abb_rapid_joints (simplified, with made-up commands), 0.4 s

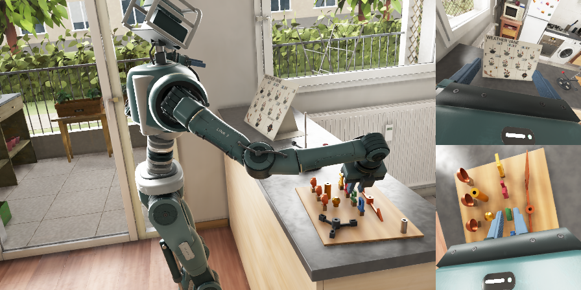R joints 47 46 -20 52 -102 98 -90, 531 -429 69, 10 53 -84, 98 -19 0, 22. L joints -41 44 96 118 104 -73 159, 274 554 371, 95 -7 -29, -7 -100 0, 110. Torso joints 483. Base. Camera -75 -1347 612, 19 92 -33, 97 -23 -9
T_ROB_R: MoveAbsJ [47.1,46.1,-19.9,52.0,-101.6,98.0,-89.5], v10, fine, tool0;
T_ROB_R: g_MoveTo 21.9;
T_ROB_L: MoveAbsJ [-41.3,44.5,95.6,118.2,103.8,-72.9,159.3], v10, fine, tool0;
T_ROB_L: g_MoveTo 110.0;
Set_torso [483.1];
Set_base [0.0,0.0,0.0];

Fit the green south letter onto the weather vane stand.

T_ROB_R: MoveAbsJ [45.9,45.2,-20.4,51.0,-101.8,96.0,-90.7], v50, fine, tool0;
